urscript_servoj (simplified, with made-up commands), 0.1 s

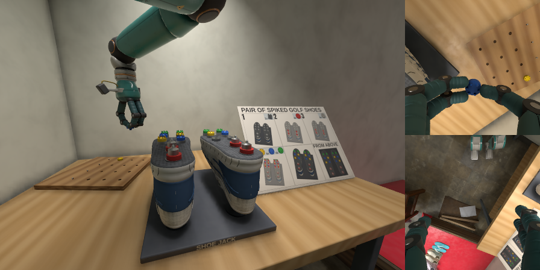R joints 106 60 -48 105 110 -114 -14, 412 -151 347, 0 0 -100, 1 100 0, 126, tips 0 -75 146, 12 74 147, -12 74 147. L joints 119 26 109 106 76 82 -1, 313 558 194, 0 1 -100, -24 97 1, 14, tips 0 19 129, 12 -13 131, -12 -13 131. Torso joints 457. Base. Head 46 11. Camera 171 67 257, 68 70 -19, 72 -70 0
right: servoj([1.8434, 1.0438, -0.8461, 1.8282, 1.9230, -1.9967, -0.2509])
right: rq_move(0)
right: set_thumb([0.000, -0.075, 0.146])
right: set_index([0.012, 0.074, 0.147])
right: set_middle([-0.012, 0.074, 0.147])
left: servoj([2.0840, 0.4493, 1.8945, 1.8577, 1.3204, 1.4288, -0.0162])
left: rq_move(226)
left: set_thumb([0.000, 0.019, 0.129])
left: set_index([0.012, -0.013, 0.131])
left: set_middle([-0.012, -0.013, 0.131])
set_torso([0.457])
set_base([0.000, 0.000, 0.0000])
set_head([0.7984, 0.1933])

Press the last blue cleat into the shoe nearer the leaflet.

left: servoj([2.1470, 0.3080, 1.8652, 1.8960, 1.2774, 1.4820, 0.0567])
left: rq_move(255)
left: set_thumb([0.000, 0.015, 0.128])
left: set_index([0.012, -0.008, 0.128])
left: set_middle([-0.012, -0.010, 0.130])
set_base([0.000, 0.000, -0.0002])
